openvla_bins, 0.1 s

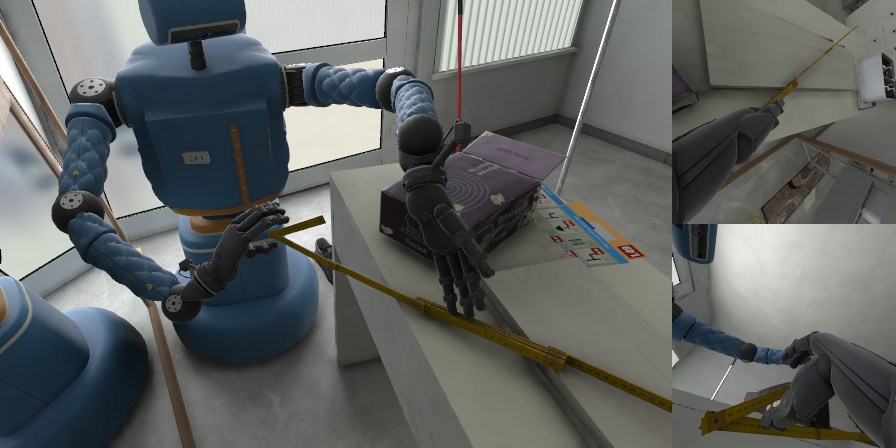R -124 9 854, 80 -26 54, 17 -76 -63, 78, tips 17 0 124, 28 94 125, 6 94 125, -17 94 121. L 126 67 577, -43 69 -59, -65 -68 -33, 26, tips 58 -103 74, 33 -139 101, 6 -152 101, -22 -146 95. Camera 1264, -2 -82 -57

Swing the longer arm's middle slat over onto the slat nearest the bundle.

121 129 137 125 124 126 208 128 128 128 128 128 128 128 128 128 128 128 128 128 128 128 128 128 128 69 128 128 128 128 128 128 128 128 128 128 128 128
